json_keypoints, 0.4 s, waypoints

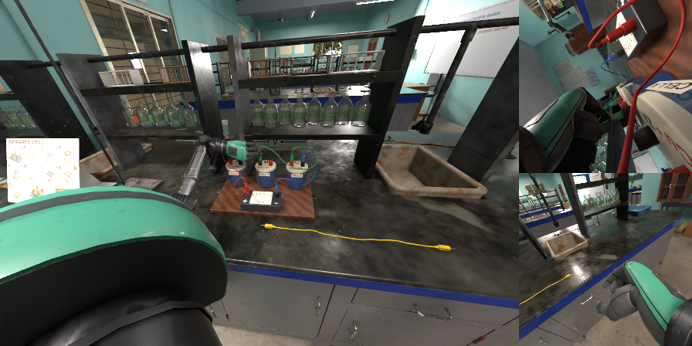R 428 -309 225, 20 68 -70, 96 -28 1, 16, tips 15 25 124, 15 69 126, 7 44 74, -10 40 66, -21 39 59. L 515 577 171, 97 -11 -23, 12 99 0, 0, tips 11 -39 124, 18 -52 126, 7 -45 63, -10 -42 56, -22 -42 51. Base. Head 49 29. Camera 94 65 485, 53 66 -53, 75 -66 -6
{"right": {"points": [403.4, -390.5, 309.6, 410.2, -303.8, 224.9, 445.2, -313.9, 225.2], "thumb": [15.2, 24.8, 124.1], "index": [15.0, 68.7, 125.5], "middle": [6.6, 43.7, 73.9], "ring": [-10.2, 40.4, 65.9], "little": [-21.5, 39.2, 59.4]}, "left": {"points": [399.2, 590.7, 197.9, 516.4, 587.1, 170.6, 514.1, 567.2, 170.6], "thumb": [11.1, -38.5, 124.2], "index": [17.6, -51.9, 125.8], "middle": [6.7, -44.9, 62.6], "ring": [-10.1, -42.3, 56.1], "little": [-21.8, -41.7, 51.0]}, "base": [0.0, 0.0, 0.000], "head": [0.853, 0.507]}

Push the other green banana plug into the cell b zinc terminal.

{"right": {"points": [405.3, -387.8, 310.1, 412.1, -301.4, 225.1, 446.9, -311.4, 225.5], "thumb": [15.1, 24.8, 124.2], "index": [14.7, 68.5, 125.5], "middle": [6.5, 43.8, 74.1], "ring": [-10.2, 40.4, 66.5], "little": [-20.8, 39.5, 58.6]}, "left": {"points": [401.7, 592.7, 196.6, 518.4, 589.2, 167.3, 516.1, 569.4, 167.3], "thumb": [16.3, -51.7, 119.9], "index": [19.1, -37.8, 120.3], "middle": [6.7, -44.4, 64.1], "ring": [-10.1, -42.8, 57.1], "little": [-21.2, -40.9, 51.7]}}
